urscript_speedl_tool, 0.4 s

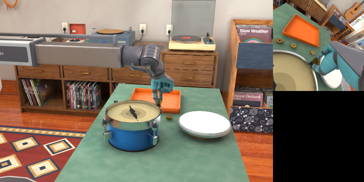R 95 448 1115, 0 100 0, 52 0 86, 5, tips 16 28 123, 15 64 122, 7 33 70, -8 29 64, -17 31 57. Base. Camera 592, 0 35 94, 100 0 0

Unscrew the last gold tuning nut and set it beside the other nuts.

speedl(in_tool([0.000, -0.001, 0.006, 0.00, 0.01, 0.28]), a=5)
rq_move(236)
set_thumb([-0.001, -0.035, 0.009])
set_index([-0.004, 0.034, 0.006])
set_middle([0.000, 0.000, 0.000])
set_ring([0.000, 0.000, 0.002])
set_little([0.000, 0.000, 0.000])
set_base([0.000, 0.000, 0.000])
